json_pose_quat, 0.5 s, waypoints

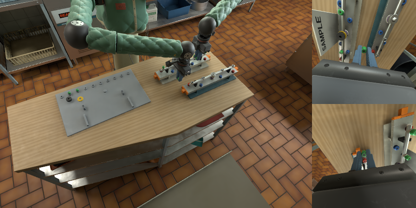R 749 156 149, -1 0 -100, -99 -15 1, 14. L 667 304 203, 0 0 -100, 99 15 0, 14. Base. Camera 1357 -246 938, -50 22 -84, 33 94 5
{"right": {"position": [0.749, 0.156, 0.149], "rotation": [0.003, 0.759, -0.651, -0.001], "gripper": 0.014}, "left": {"position": [0.667, 0.304, 0.203], "rotation": [0.001, 0.651, 0.759, -0.002], "gripper": 0.014}, "base": [0.000, 0.000, 0.000]}

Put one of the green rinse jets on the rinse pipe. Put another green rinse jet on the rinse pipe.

{"right": {"position": [0.771, 0.246, 0.156], "rotation": [0.000, 0.759, -0.651, -0.001], "gripper": 0.000}, "left": {"position": [0.689, 0.430, 0.182], "rotation": [0.001, 0.651, 0.759, 0.000], "gripper": 0.000}}
